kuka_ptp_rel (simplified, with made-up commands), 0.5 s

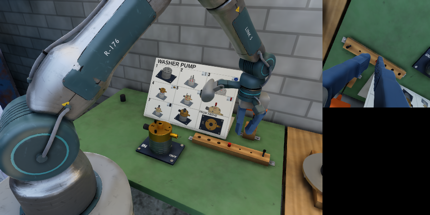R joints 35 42 95 1 43 -49, 510 -335 139, 0 1 -100, -23 97 1, 16. Torso joints 253. Base. Camera -146 -342 601, 77 37 -52, 43 -90 -2

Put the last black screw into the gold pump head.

PTP_REL {A1 3.82, A2 11.67, A3 -15.68, A4 -0.48, A5 3.62, A6 -3.03}
